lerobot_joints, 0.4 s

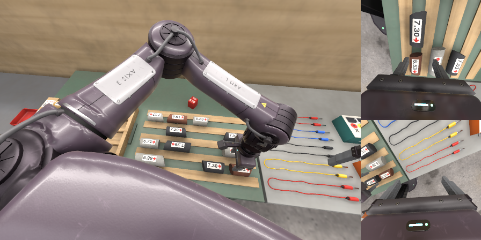R joints -15 127 12 117 -66 28 132, 408 -370 256, 0 0 -100, -1 -100 0, 110. L joints 96 -5 -109 93 -70 5 117, 364 -93 96, 0 0 -100, 95 32 0, 63. Torso joints 777. Base. Head 26 57. Camera 118 27 651, 49 24 -84, 43 -90 0
{"right_j1.pos": -15.4, "right_j2.pos": 127.1, "right_j3.pos": 11.6, "right_j4.pos": 116.9, "right_j5.pos": -66.0, "right_j6.pos": 27.9, "right_j7.pos": 132.4, "right_grip.pos": 100, "left_j1.pos": 95.9, "left_j2.pos": -5.3, "left_j3.pos": -109.3, "left_j4.pos": 93.3, "left_j5.pos": -69.9, "left_j6.pos": 4.7, "left_j7.pos": 117.4, "left_grip.pos": 57, "t1.pos": 776.9, "forward.pos": 0.0, "left.pos": 0.0, "turn_left.pos": 0.0, "pan.pos": 25.8, "tilt.pos": 56.9}

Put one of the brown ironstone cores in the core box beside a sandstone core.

{"right_j1.pos": -15.5, "right_j2.pos": 127.2, "right_j3.pos": 11.8, "right_j4.pos": 116.9, "right_j5.pos": -65.9, "right_j6.pos": 27.9, "right_j7.pos": 132.6, "right_grip.pos": 100, "left_j1.pos": 93.5, "left_j2.pos": -14.3, "left_j3.pos": -109.4, "left_j4.pos": 82.3, "left_j5.pos": -70.0, "left_j6.pos": 5.8, "left_j7.pos": 116.0, "left_grip.pos": 57, "t1.pos": 777.1, "forward.pos": 0.0, "left.pos": 0.0, "turn_left.pos": 0.0, "pan.pos": 25.8, "tilt.pos": 56.9}
